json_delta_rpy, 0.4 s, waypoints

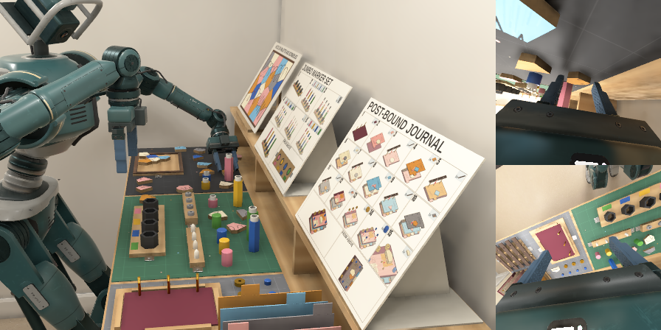R 311 -332 290, 1 0 -100, 0 100 0, 110. L 514 408 22, 23 -68 -70, 95 32 0, 53. Base. Camera 550 -1457 652, 2 95 -31, 100 -1 2

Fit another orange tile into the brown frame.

{"right": {"position": {"x": -0.3, "y": 0.1, "z": 0.2}}, "left": {"position": {"x": -0.1, "y": 0.2, "z": 0.0}, "grip": 0.36}, "base": {"forward": 0.0, "left": 0.1, "turn_left": 0.0}}
